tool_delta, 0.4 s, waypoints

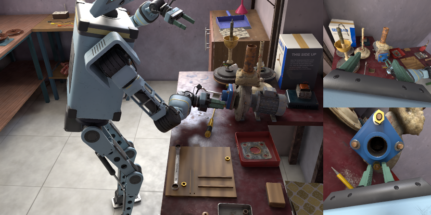R 263 939 1421, 98 15 -14, 8 -91 -42, 27. L 110 593 1706, 79 39 -48, -52 0 -85, 90. Base. Camera 1773, -3 55 83, 100 6 0

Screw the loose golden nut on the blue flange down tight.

R500500500500500486490 L500500500500500500500 B500500500
